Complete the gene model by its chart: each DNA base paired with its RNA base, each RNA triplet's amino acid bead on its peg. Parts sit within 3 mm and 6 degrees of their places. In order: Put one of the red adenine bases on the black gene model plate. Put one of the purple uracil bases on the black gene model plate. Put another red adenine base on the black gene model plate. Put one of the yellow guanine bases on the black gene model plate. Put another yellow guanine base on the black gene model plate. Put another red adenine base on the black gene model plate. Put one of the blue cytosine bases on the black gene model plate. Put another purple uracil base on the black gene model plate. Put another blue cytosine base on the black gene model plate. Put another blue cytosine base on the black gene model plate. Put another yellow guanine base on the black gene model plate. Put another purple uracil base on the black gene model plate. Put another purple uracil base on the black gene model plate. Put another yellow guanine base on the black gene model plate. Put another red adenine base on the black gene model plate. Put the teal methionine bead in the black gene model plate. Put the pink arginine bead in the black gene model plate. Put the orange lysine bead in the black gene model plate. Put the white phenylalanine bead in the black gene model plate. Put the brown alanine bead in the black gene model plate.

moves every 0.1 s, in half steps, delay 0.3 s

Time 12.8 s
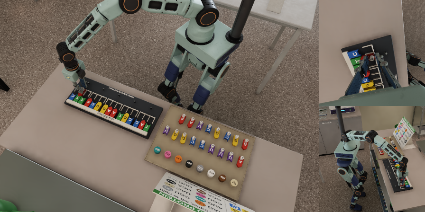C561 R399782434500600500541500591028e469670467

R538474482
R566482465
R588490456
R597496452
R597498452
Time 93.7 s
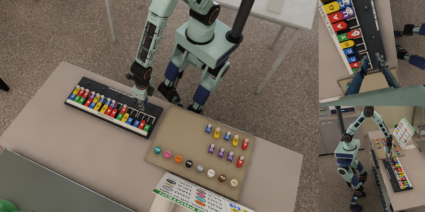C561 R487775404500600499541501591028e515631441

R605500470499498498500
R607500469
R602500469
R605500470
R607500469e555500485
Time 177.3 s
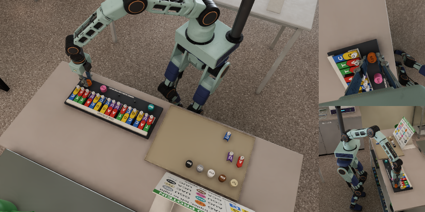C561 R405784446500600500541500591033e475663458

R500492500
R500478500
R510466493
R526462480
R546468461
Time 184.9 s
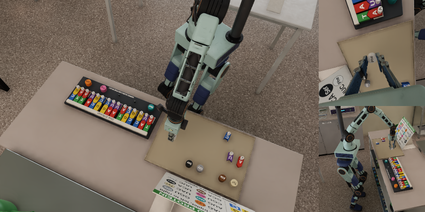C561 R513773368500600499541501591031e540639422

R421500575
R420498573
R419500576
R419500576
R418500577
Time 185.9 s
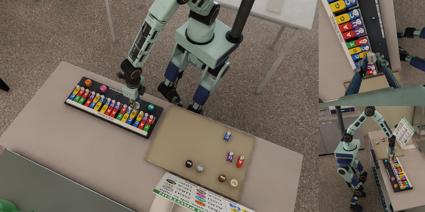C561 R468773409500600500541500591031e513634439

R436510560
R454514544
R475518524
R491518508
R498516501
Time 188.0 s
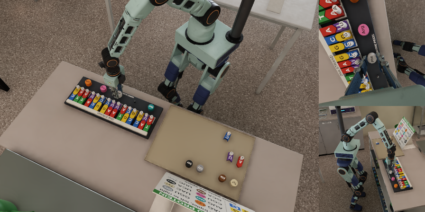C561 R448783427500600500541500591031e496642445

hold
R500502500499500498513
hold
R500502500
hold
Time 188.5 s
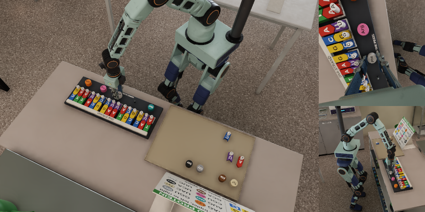C561 R448784427500600500541500591031e495643445

R500498500
R500486500
R502472499
R514464487
R529464472
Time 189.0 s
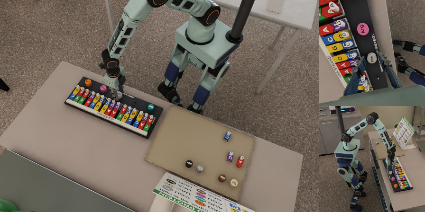C561 R448784427500600500541500591044e496642446

R552472454e541474484
R572484439e546480476
R579494431e549488466
R578498427e550494463
R578500427e548496464
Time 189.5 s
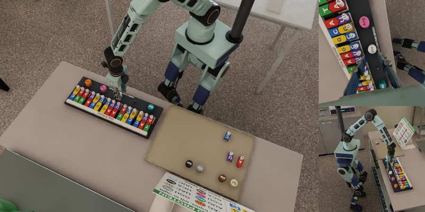C561 R457776419500600499541501591044e505636443

R578502429e546498465
R579500431500500500500e547500467
R579500431e548502469
R579500431
R578500429
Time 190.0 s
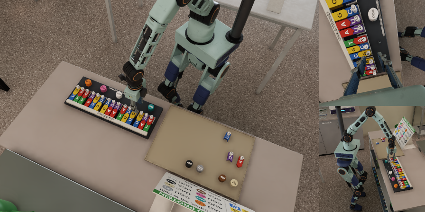C561 R479776400500600500541500591044e519635433

R580500427
R580500429
R580500429
R578500429
R580500429
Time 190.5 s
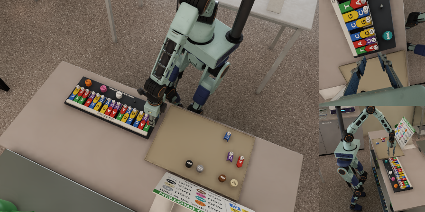C561 R501776381500600500541500591044e533637425

R580500429
R580502429
R578500429
R577500430
R578500429
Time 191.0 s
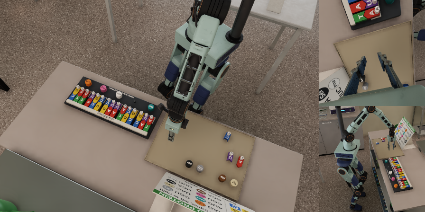C561 R525776360500600500541500591044e547643417

R580500429
R578500429
R580500429
R580502429
R580502429
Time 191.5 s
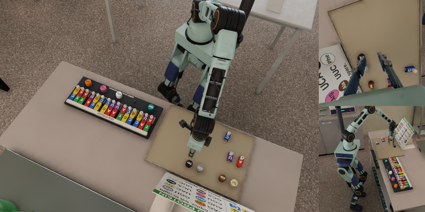C561 R547775341500600500541500591044e559653410

R578502429
R570504435
R558510447
R538518466
R519522483
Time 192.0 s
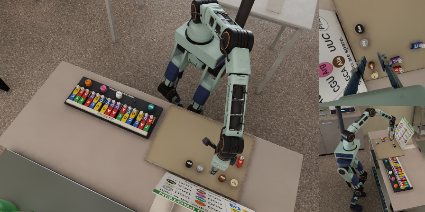C561 R569776323500600501541499591044e568670403

R504520494
R499514498
R500508500
R500502500
hold
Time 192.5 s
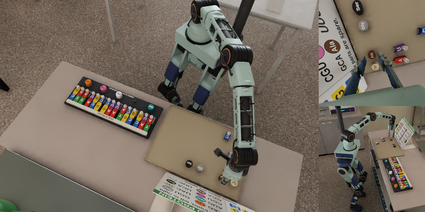C561 R574780318500600500541500591044e569680400

hold
R500508500
R500518500
R500526500
R500526500
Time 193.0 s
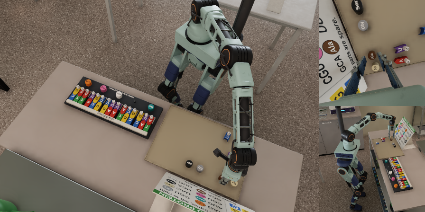C561 R574781318500600500541500591044e569680400

R500520500
R500510500500500500478
R500504500
hold
hold
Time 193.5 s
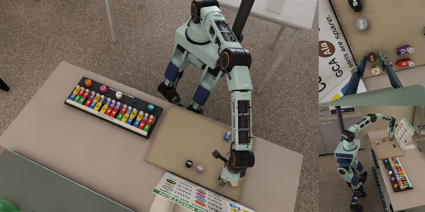C561 R574787318500600500541500591044e569683399

hold
hold
hold
R500488500
R500472500
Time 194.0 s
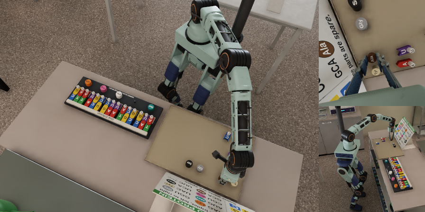C561 R574787318500600500541500591031e569683399

R495450504
R485442515
R467446534
R448462551
R434480563
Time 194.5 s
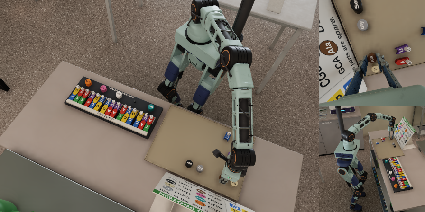C561 R573780319500600499541500591031e569675401

R428492570
R424498576
R424498576
R423498574
R425500574
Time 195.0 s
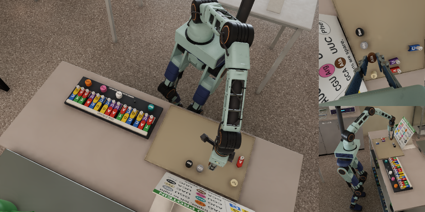C561 R557773334501600499541501591031e562654409

R423500574
R425500574
R425500574
R425500574
R423498574
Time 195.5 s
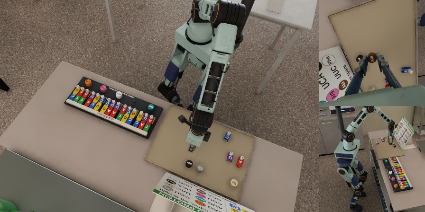C561 R535773355500600499541501591031e551642417

R424498576
R425500574
R425500574
R425500574
R423500574
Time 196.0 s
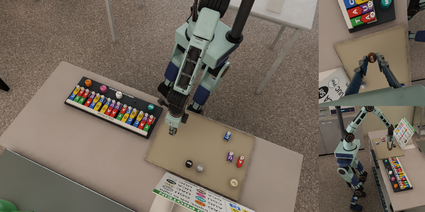C561 R514773375500600499541500591031e539635425

R424500576
R425500574
R425500574
R425500574
R427502573
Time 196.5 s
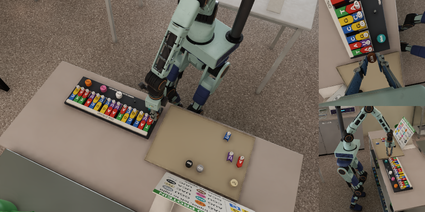C561 R493773395500600499541501591031e526631434

R431506569
R445512554
R461516536
R482518519
R493518505
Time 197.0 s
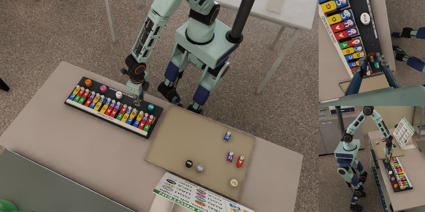C561 R472774415500600499541500591031e514632442

R500516500
R499512498
R500506500
R500502500
R500502500
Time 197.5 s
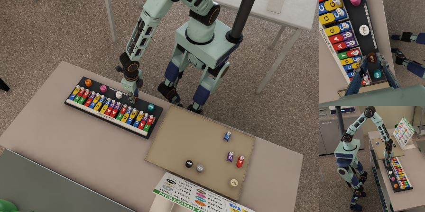C561 R470778417500600500541500591031e510634441

hold
R500500500
hold
hold
R500504500
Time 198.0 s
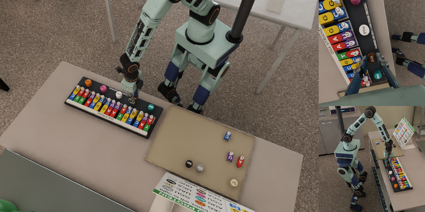C561 R469779417500600500541500591031e510635441

R500508500
R500510500
R500508500
R500508500
R500510500
R500512500
R500512500
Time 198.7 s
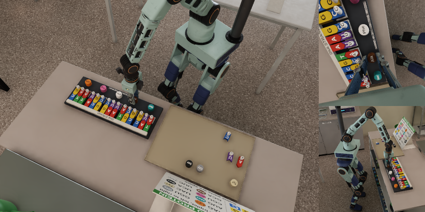C561 R470781417500600500541500591031e509636440

R500512500
R500510500
hold
R500502500
hold
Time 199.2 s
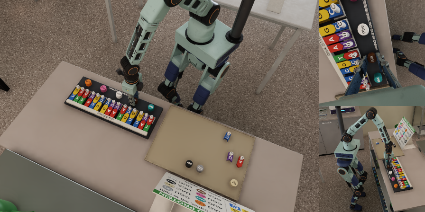C561 R469784417500600500541500591031e507638439

hold
R500502500500500500513
hold
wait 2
R500492500
R500480500
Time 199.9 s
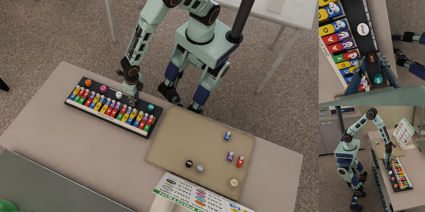C561 R469785417500600500541500591044e507638439

R503458501500500500540
R506432504500500500540
R514418512500500500540
R528414525502500499540
R543424534502500499540
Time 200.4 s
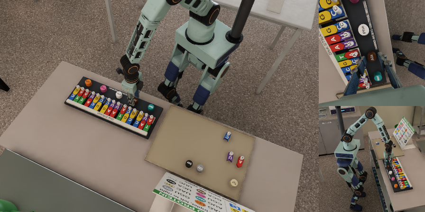C561 R470778417500600500541500591046e512632442

R553436543500500500540
R548454540502500499540
R536472528501500497535
R520486515
hold
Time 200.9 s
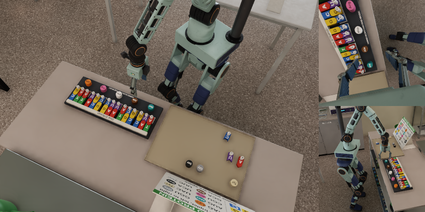C561 R480757426499600499541501591110e528618457

hold
hold
hold
hold
hold
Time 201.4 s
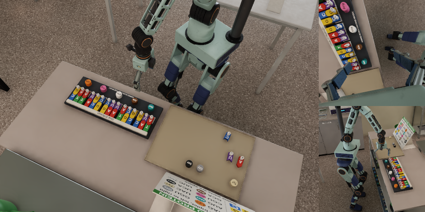C561 R483755429500600500541500591138e530617459

hold
hold
hold
hold
hold
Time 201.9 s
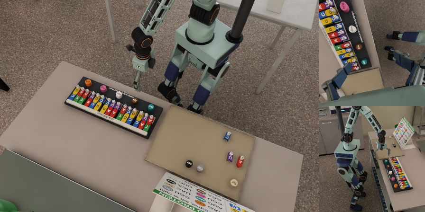C561 R483755429500600500541500591138e530617459

hold
hold
hold
hold
hold
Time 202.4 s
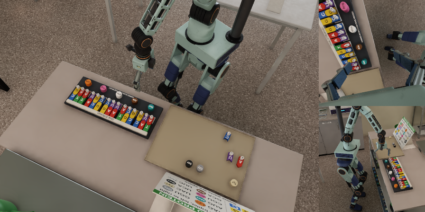C561 R483755429500600500541500591138e530617459

done
